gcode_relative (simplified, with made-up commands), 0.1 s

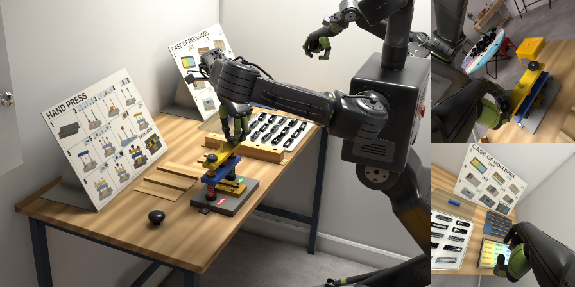R 345 -423 233, 0 0 -100, 94 -34 0, 15, tips 17 26 106, 17 68 108, 7 44 74, -10 40 66, -21 39 60. L 403 175 156, 0 -1 -100, 91 -41 0, 22, tips 15 -28 124, 23 -65 125, 6 -65 125, -10 -43 56, -22 -42 51. Base. Camera -175 1501 828, 39 -81 -43, -90 -44 2

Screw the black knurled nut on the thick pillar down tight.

T1 G91 G1 X0.0 Y0.0 Z0.0 A0.0 B0.0 C0.0 S14.7
T2 G91 G1 X-0.1 Y0.9 Z3.3 A0.2 B-0.2 C4.3 S8.9
T2 M100 (thumb) 1.0 7.2 2.1
T2 M100 (index) 0.1 -4.0 1.0
T2 M100 (middle) 0.0 -3.0 1.1
